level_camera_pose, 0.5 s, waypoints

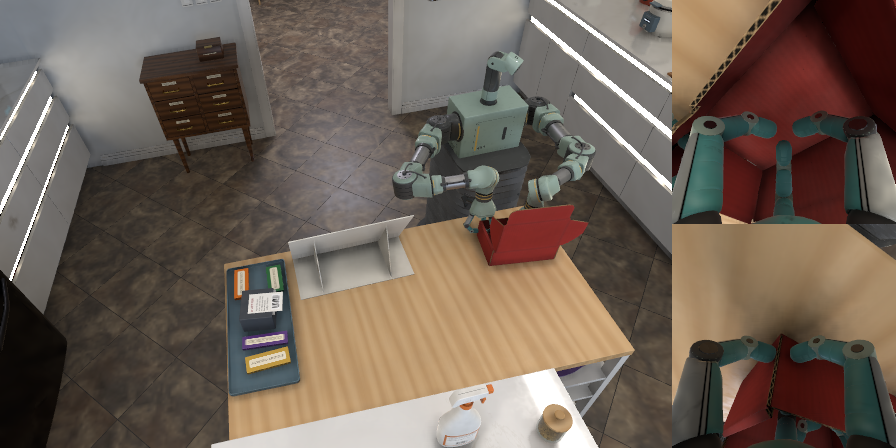R 451 1348 1211, 3 97 -23, 99 0 12, 13, tips 0 -18 129, 15 8 128, -4 8 128. L 580 1331 1154, -7 100 -2, 99 7 -12, 20, tips 0 19 130, 15 -9 129, -15 -9 129. Base. Camera 1370, -6 72 69, 100 8 0
R613837553503597477599500512013t500500500i500500500m500500500 L645833539493600498599507488020t500500500i500500500m500500500 B500500500

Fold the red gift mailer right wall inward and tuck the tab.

R613837553503597477599500512000t500506499i495498500m500494502 L640818539478597494597521490013t500495503i497501503m503502503
